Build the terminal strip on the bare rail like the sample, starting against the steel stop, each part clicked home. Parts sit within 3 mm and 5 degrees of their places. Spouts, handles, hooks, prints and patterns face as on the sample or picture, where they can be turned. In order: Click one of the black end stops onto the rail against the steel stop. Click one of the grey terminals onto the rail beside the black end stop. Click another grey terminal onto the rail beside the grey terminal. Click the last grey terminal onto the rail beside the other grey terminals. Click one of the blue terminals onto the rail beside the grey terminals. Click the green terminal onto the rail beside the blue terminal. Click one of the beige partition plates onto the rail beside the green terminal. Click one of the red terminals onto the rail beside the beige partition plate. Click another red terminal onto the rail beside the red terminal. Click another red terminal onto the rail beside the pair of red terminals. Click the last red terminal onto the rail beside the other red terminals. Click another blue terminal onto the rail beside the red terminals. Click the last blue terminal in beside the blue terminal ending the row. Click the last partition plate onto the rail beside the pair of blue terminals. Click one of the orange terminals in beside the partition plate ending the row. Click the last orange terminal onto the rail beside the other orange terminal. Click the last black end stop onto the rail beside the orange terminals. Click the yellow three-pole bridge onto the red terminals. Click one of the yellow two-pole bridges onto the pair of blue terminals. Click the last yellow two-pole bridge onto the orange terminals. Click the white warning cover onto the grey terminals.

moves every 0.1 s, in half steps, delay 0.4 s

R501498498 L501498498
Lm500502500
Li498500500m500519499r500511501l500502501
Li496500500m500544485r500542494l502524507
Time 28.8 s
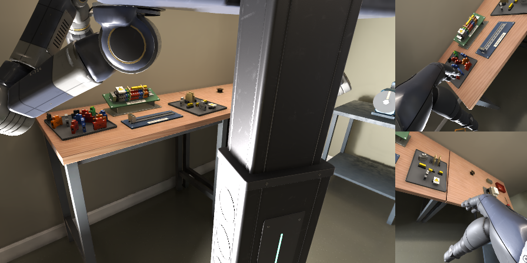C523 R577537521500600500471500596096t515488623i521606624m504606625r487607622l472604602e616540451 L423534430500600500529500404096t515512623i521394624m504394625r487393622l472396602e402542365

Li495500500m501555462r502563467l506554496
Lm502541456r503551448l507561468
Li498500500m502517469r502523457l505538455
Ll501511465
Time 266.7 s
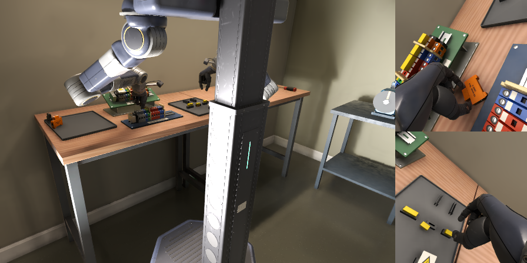C523 R513579599497600502433496574012t515528624i515565625m506543574r490540566l479539560e584564531 L431602551494600503513504401022t515479625i515427626m506456574r490459566l479461560e403551452

Lt501494500i500506500
Li500506500
L498504499501500498500t501494500i500505500
Lt501498499i500502499
Lt501493498i501506498m500500499r500500499l500500499
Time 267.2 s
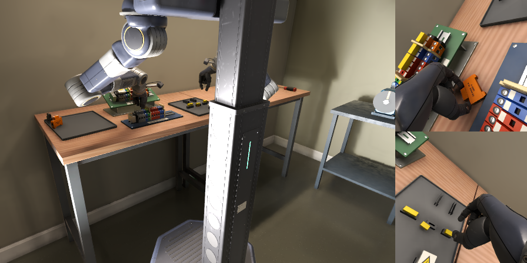C523 R513579599497600502433496574012t515528624i515565625m506543574r490540566l479539560e584564531 L432602551494600503513504401022t515479624i515428626m506456574r490459566l479461560e404552452

L501504498t500492498i500507498m500500497r500500497l501500497
hold
Lm500500497r500500497l501500497
Lt501494499m500500497r500500497l500500498
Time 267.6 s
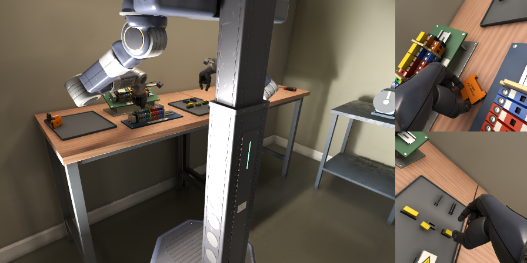C523 R513579599497600502433496574012t515528624i515565625m506543574r490540566l479539560e584564531 L431602551495600503513503401016t515476625i515434626m506456574r490459566l479461560e404552452

Lm500500497l500500498
L500502497m500500497r500499498l500499498
L500496497
L500490497
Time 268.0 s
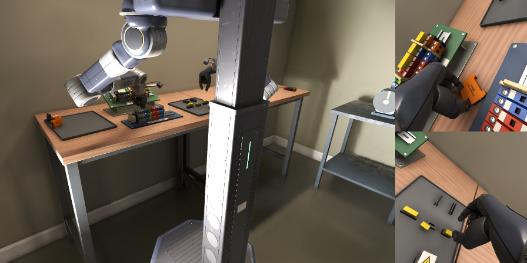C523 R513579599497600502433496574012t515528624i515565625m506543574r490540566l479539560e584564531 L432602551495600503513504401013t515474624i515436625m506456571r490459562l479461557e404552452

L501482498
L501476498e491484506
L500466497
L500462497
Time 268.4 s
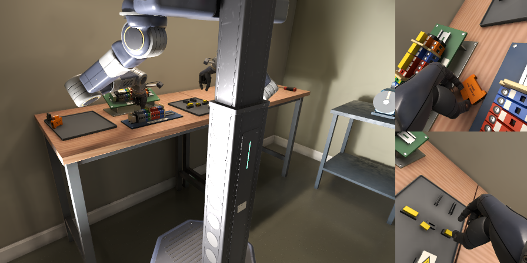C523 R513579599497600502433496574012t515528624i515565625m506543574r490540566l479539560e584564531 L431602551495600503513503401013t515474624i515436625m506456568r490459560l479460554e404552452

L500470497
L501480498
L501490498
hold
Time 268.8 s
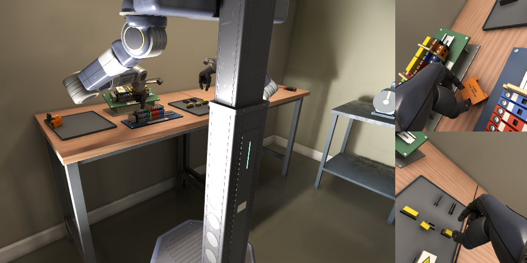C523 R513579599497600502433496574012t515528624i515565625m506543574r490540566l479539560e584563531 L431597551495600503513504401013t515474624i515436625m506456567r490459560l479460554e402549453

L500498497
hold
hold
hold
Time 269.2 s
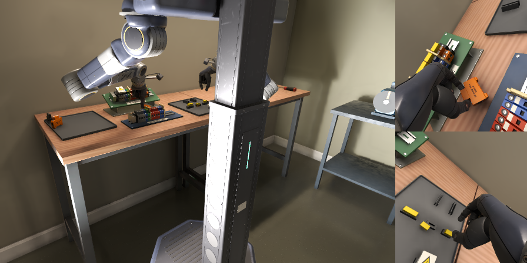C523 R513579599497600502433496574012t515528624i515565625m506543574r490540566l479539560e584563531 L432593551495600503513504401013t515474624i515436625m506456567r490459560l479460554e401548453

L500488497
L500472497
L501448496
L498430489499498502500e483466510
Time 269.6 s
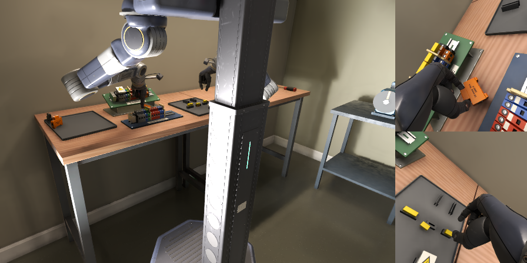C523 R513579599497600502433496574012t515528624i515565625m506543574r490540566l479539560e584563531 L431593551495600503513504401013t515474624i515436625m506456567r490459560l479460554e401548453

L490428467498490506500e480466497
L482438444498480509500e482478481
L475460421498472513500e484488468
L470480404496466515500e489494462
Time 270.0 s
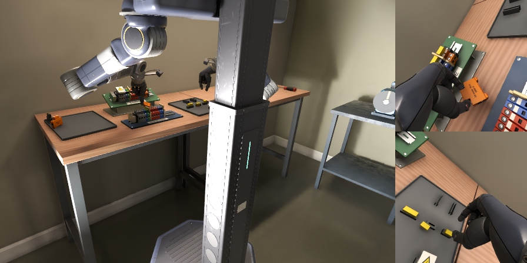C523 R513579599497600502433496574012t515528624i515565625m506543574r490540566l479539560e584563531 L431587551495600503513504401013t515474624i515436625m506456567r490459560l479460554e400546454

L467494397494464515500e493500457
L467502397492464514500e496504459
L468508400491462516500e496506462
L468516403489464514500e501506463
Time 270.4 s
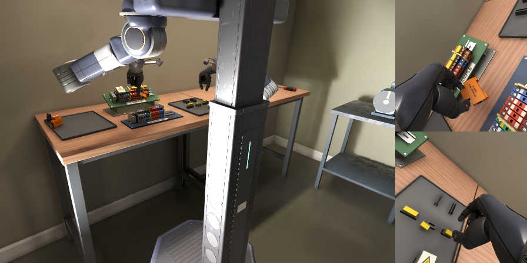C523 R513579599497600502433496574012t515528624i515565625m506543574r490540566l479539560e584564531 L428574540488599501526504403013t515474624i515436625m506456567r490459560l479460554e396540450

L473536419492470511500e505512461
L480556440494478508500e508518463
L491562466494488505500
L498556486
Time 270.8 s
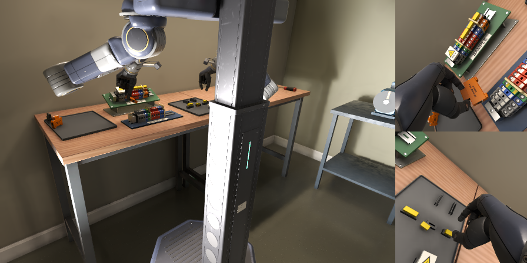C523 R513579599497600502433496574012t515528624i515565625m506543574r490540566l479539560e584564531 L420574518478597492551504414013t515474624i515436625m506456567r490459560l479460554e395541441

L501540496
L501524498
L501512498t499494499i501505499m500500499r500499499
hold
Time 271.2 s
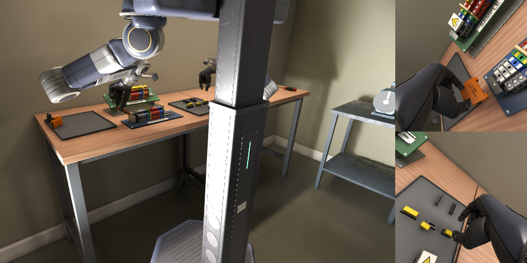C523 R513579598497600502433496574012t515528624i515565625m506543574r490540566l479539560e584564532 L416584505474595483564504423013t515474624i515436625m506456567r490459560l479460554e396544433

hold
hold
L503498500
L508498503503500500500t502495500
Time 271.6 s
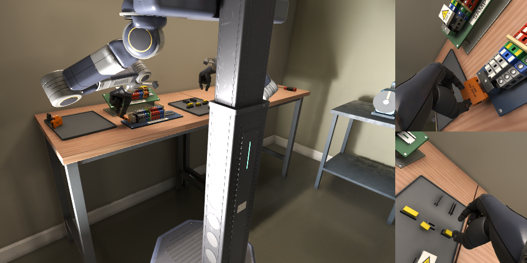C523 R513579599497600502433496574012t515528624i515565625m506543574r490540566l479539560e584564532 L416590505474595482564503423013t515474624i515436625m507456567r490458559l479460554e397546431

L508500506
L508498506501500498500
L508492503504500495500
L506488502509500492500
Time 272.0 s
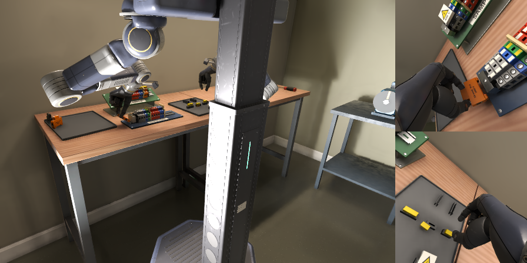C523 R513579599497600502433496574012t515528624i515565625m506543574r490540566l479539560e584564532 L416590505474595482564503423012t514473624i516436625m507456566r490458559l479460554e397546431

L506486502510500490500
L506488502508500489500
L508488503508502489500
L509488504510502490500e501498486
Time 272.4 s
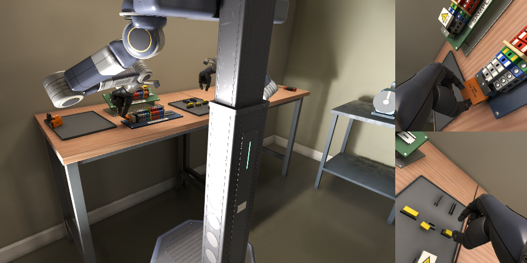C523 R513579599497600502433496574012t515528624i515565625m506543574r490540566l479539560e584564532 L417590506476596484564504423013t515474625i516436625m507456566r490458559l479460554e398547432

L509490504510500490500e501498488
L509490504508500489500
L509492504508500489500
L510494507510500490500
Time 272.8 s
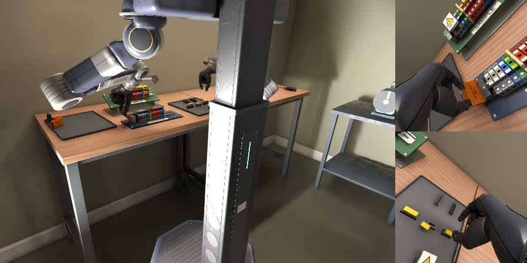C523 R513579599497600502433496574012t515528624i515565625m506543574r490540566l479539560e584564532 L419587507483598491564504423013t515473625i516436625m507456566r490458559l479460554e398548428

L510494507510500490500
L509496504507500490500
L503498500505502494500
L496500495
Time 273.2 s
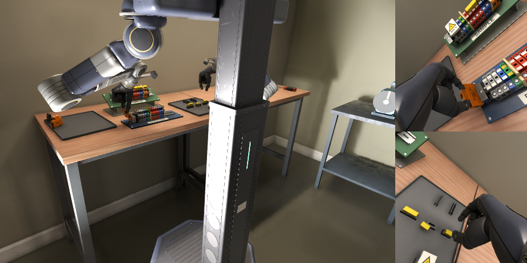C523 R513579599497600502433496574012t515528624i515565625m506543574r490540566l479539560e584564532 L421586509491600498564504423012t515473625i515436625m507456566r490458559l479460554e399549425

hold
L499498494
L500498497
hold
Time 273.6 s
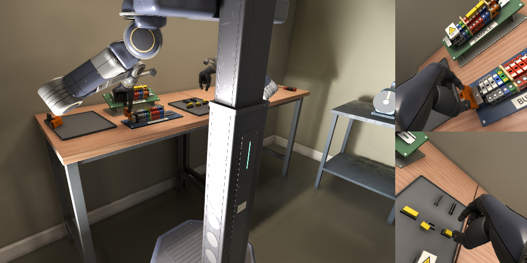C523 R513579599497600502433496574012t515528624i515565625m506543574r490540566l479539560e584564532 L423585511498600503564504423012t515473625i516436625m507456566r490458559l479460554e400550422

hold
hold
L495500494495498504500
L491504488487498508500
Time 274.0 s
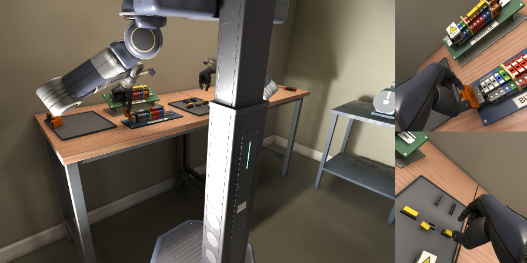C523 R513579599497600502433496574012t515528624i515565625m506543574r490540566l479539560e584564532 L422585510498600503564504423012t515473625i516436625m507456566r490458559l479460554e400550421

L484510485479500514500
L480516483477500518500
L487522488483500512500
L495528494490500507500e498498513
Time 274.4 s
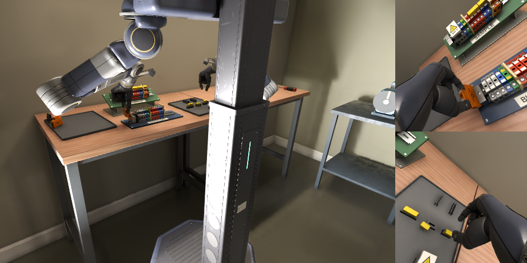C523 R513579599497600502433496574012t515528624i515565625m506543574r490540566l479539560e584564532 L421585509496600500564503424012t515473625i516436625m507456566r490458559l479460554e400549422

L500526497e500498507
L501518498
L501510498
L502510497
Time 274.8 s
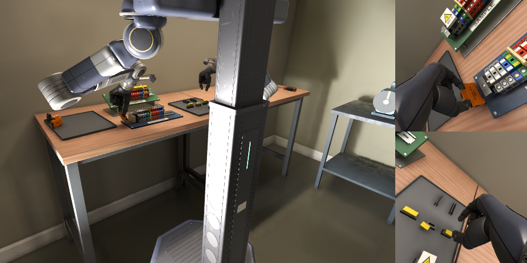C523 R513579599497600502433496574012t515528624i515565625m506543574r490540566l479539560e584564532 L418589506486598486564498423012t515473625i516436625m507456566r490458559l479460554e398547427

hold
hold
hold
L506506499496500502500
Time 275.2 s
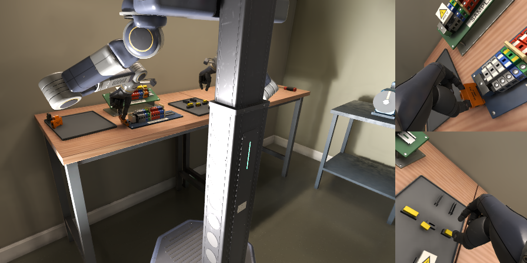C523 R513579598497600503433496574012t515528624i515565625m506543574r490540566l479539560e584563531 L417592506485598485564499424012t514474625i515437625m507456566r490458559l479460554e398547428

L504504498494500505500
L501502498489502512500
L500502497484502515500
L499500494483500520500
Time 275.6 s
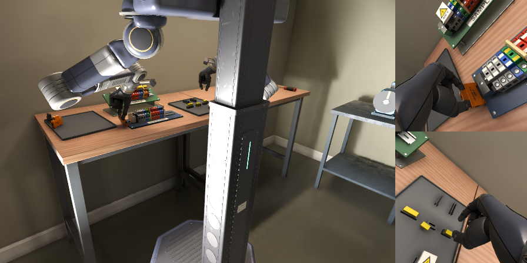C523 R513579598497600502433496574012t515528624i515565625m506543574r490540566l479539560e583563531 L417592506484598485565499424012t514474625i515437625m507456566r490458559l479460554e398547428

L499500494484500521500
L500498497488500516500
L500498497490500510500
hold
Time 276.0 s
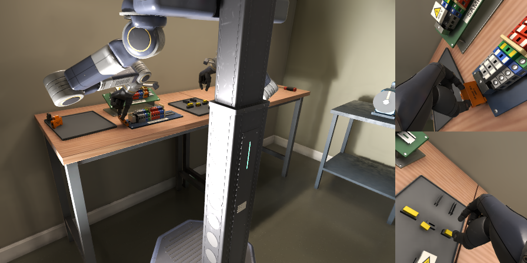C523 R513579599497600502433496574012t515528624i515565625m506543574r490540566l479539560e584564531 L416593505475594476564498423013t515474625i515436625m507456566r490458559l479460554e397547434

hold
hold
hold
Lt500494498
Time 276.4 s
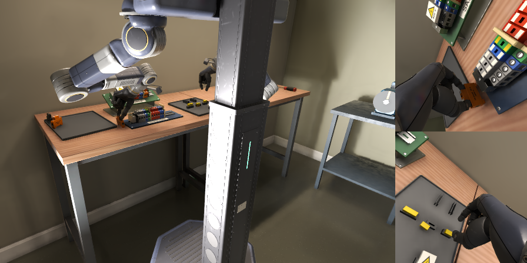C523 R513579599497600502433496574012t515528624i515565625m506543574r490540566l479539560e584563531 L416593505466588468565498424013t515474625i516436625m507456566r490458559l479460554e398546442

L500500497
hold
hold
hold
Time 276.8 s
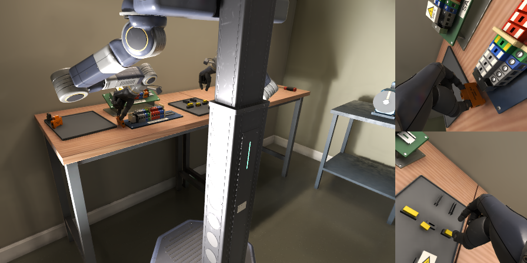C523 R513579599497600502433496574012t515528624i515565625m506543574r490540566l479539560e584563531 L416593505466588468565498424013t515474625i516436625m507456566r490458559l479460554e398546443

L504500501497500508500
L506502502492500514500
L508502503491500516500e506496545
L508502503491500516500
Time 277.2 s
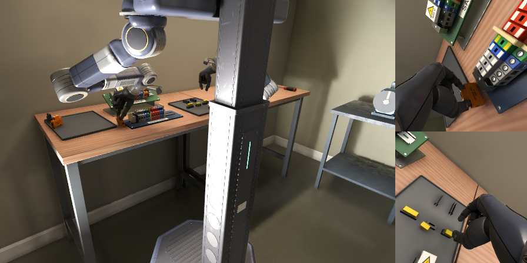C523 R513579599497600502433496574012t515528624i515565625m506543574r490540566l479539560e584563531 L416593504466588468565498424012t515473624i516436625m507456566r490458559l479460554e398546442

L508502503491500516500
L508502503491502516500
L504504501
L501506498498500503500
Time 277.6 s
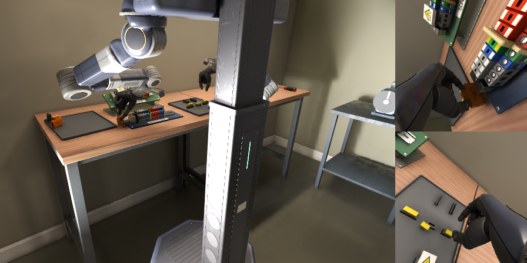C523 R513579599497600502433496574012t515528624i515565625m506543574r490540566l479539560e584564531 L417593505457583463565500424012t515473624i516436625m507456566r490458559l479460554e399546449

hold
hold
Lt500496499i500504499
Lt500499500i500501500
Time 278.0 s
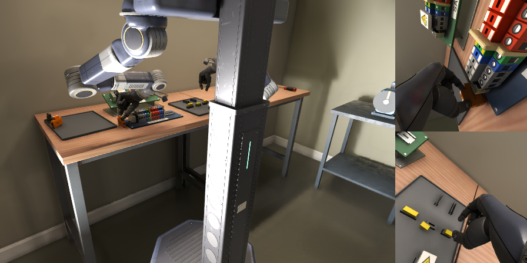C523 R513579599497600502433496574012t515528624i515565625m506543574r490540566l479539560e584564531 L417594506450577459564501423012t515473624i516436625m507456566r490458559l479460554e401546456

Lt500501500i500499500
Lt500502500i500498500
Lt500503500i500497500
Lt500504500i500496500
Li500494500m500500502r500500502l500500502
Lt501503500m500499504l500502503
Lm500500506
Lm500500505r500500502l501501503
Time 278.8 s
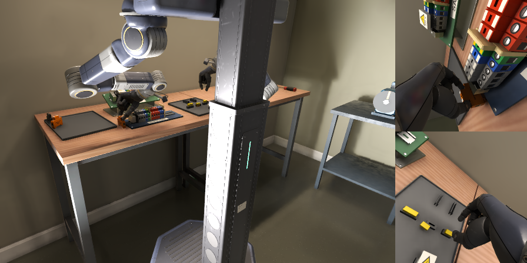C523 R513579599497600502433496574012t515528624i515565625m506543574r490540566l479539560e584564531 L417594506450576459564501423016t514475624i515434625m507456566r490458559l479460554e401546456

Li500499500m500501504
Lr499500502
Lr499500502l500500501
hold
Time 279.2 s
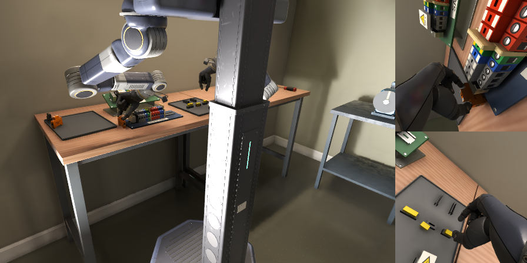C523 R513579599497600502433496574012t515528624i515565625m506543574r490540566l479539560e584564531 L417594506450576459564501423022t515479624i515428625m507456570r490458561l478461556e401546456

hold
Lr500501501l500499501
hold
hold
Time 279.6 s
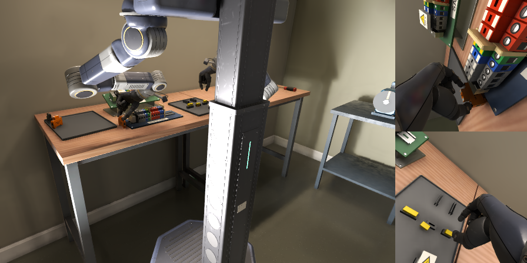C523 R513579599497600502433496574012t515528624i515565625m506543574r490540566l479539560e584564531 L417594506450576459564501423022t515479624i515427625m507457574r490458563l479461559e401546456

Lr500501501
hold
hold
Lt501500501
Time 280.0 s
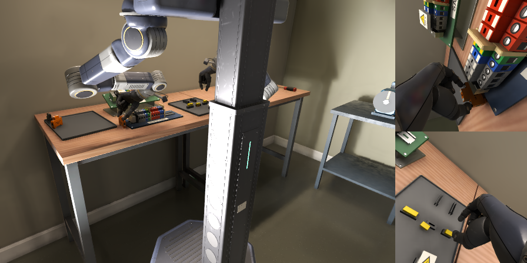C523 R513579599497600502433496574012t515528624i515565625m506543574r490540566l479539560e584564531 L417594506450576459564501423022t515479624i515427625m507457574r490459565l479461560e401546456

hold
hold
L500496497t500500499
L500494497
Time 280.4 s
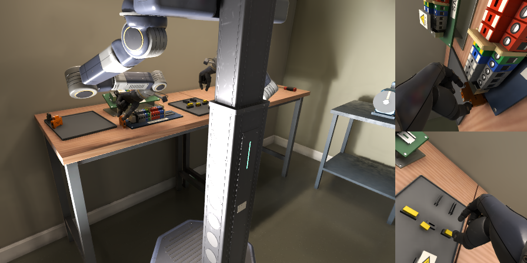C523 R513579599497600502433496574012t515528624i515565625m506543574r490540566l479539560e584564531 L417594506450576459564501423023t515479624i515427625m507457574r490460566l478461560e401546456

L500492497
L501492498
L501492498e494486508
L500494497e492478511
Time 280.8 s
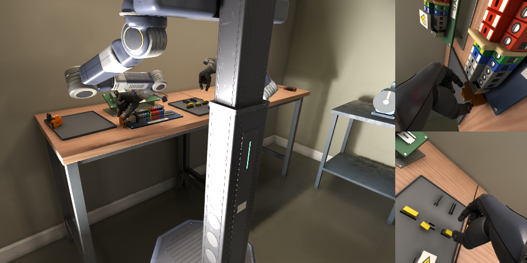C523 R513579599497600502433496574012t515528624i515565625m506543574r490540566l479539560e584564531 L417594506450576459564501423022t516479625i515427625m507457574r490460566l478461560e401546456

L500494497e493480510
L501492498e493482510
L501492498e494482511
L500492497e495484506
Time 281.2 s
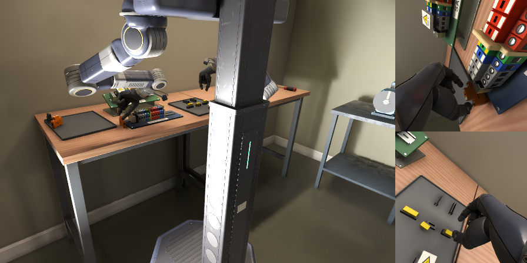C523 R513579599497600502433496574012t515528624i515565625m506543574r490540566l479539560e584564531 L417592506450576459564501423023t515479624i515427625m507457574r490460566l478461560e400545457

L500492497502500497500e494490498
L500492497505500494500
L498490496512502487500
L496488495520502477500
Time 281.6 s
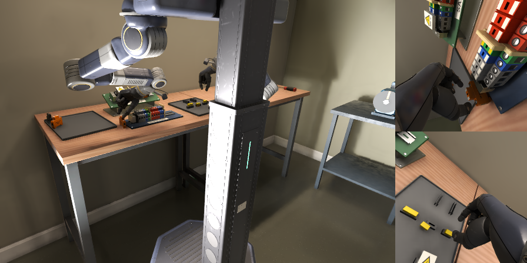C523 R513579599497600502433496574012t515528624i515565625m506543574r490540566l479539560e584564531 L417591506450576459564501423023t515479624i515427625m507457574r490460566l478461560e399541459

L496488492526504472500
L496490492526504472500
L496490492525504471500
L496490495526504469500e496496406
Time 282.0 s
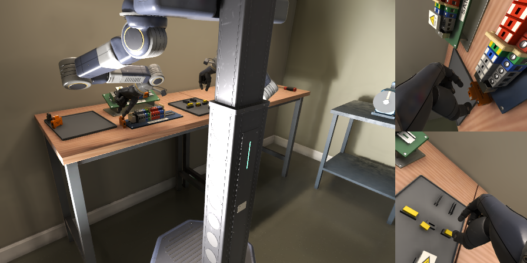C523 R513579599497600502433496574012t515528624i515565625m506543574r490540566l479539560e584564531 L417589506456582465563501423023t515480624i515427625m507457574r490460566l478461560e397539456

L496490495526502469500e501496406
L496492495525502471500e510500407
L499494494522502474500e516502416
L499494494517502480500
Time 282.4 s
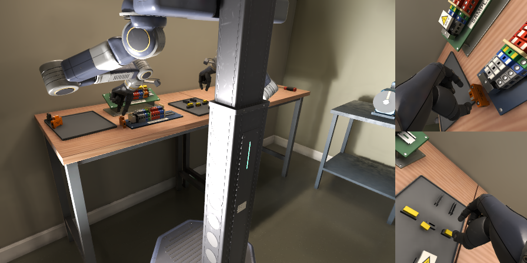C523 R513579599497600502433496574012t515528624i515565625m506543574r490540566l479539560e584564531 L417588505472594480562502421023t515479624i515427625m507457574r490460566l478461560e394540437

L501498496510502490500
L502504497
L501504498501500498500
hold
